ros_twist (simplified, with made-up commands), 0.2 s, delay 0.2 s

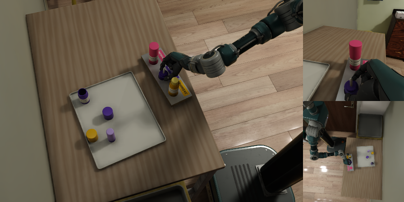R 439 -343 861, 56 10 -82, 17 -99 0, 18, tips 15 25 125, 16 71 125, 7 45 65, -10 42 58, -22 42 52. Camera 614 297 1896, -9 -45 -89, -99 16 2

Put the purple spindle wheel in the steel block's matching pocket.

twist: {linear: {x: 0.000, y: 0.000, z: -0.004}, angular: {x: 0.00, y: 0.00, z: 0.00}}
gripper: {position: 0.003}
thumb: {thumb_x: 0.000, thumb_y: 0.000, thumb_z: 0.000}
index: {index_x: 0.000, index_y: 0.000, index_z: 0.000}
middle: {middle_x: 0.000, middle_y: 0.000, middle_z: 0.000}
ring: {ring_x: 0.000, ring_y: 0.000, ring_z: 0.000}
little: {little_x: 0.000, little_y: 0.000, little_z: 0.000}
